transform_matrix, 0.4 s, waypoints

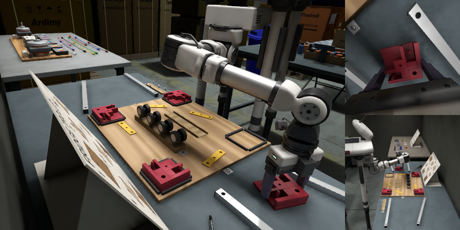R 614 399 13, 1 0 -100, -82 58 -1, 89. Base. Camera 1132 445 420, -71 -55 -45, -63 78 5
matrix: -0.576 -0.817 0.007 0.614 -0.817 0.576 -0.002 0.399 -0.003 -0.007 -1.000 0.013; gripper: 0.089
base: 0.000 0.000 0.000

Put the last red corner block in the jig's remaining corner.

matrix: -0.569 -0.822 0.007 0.609 -0.822 0.569 -0.001 0.393 -0.003 -0.006 -1.000 0.038; gripper: 0.079
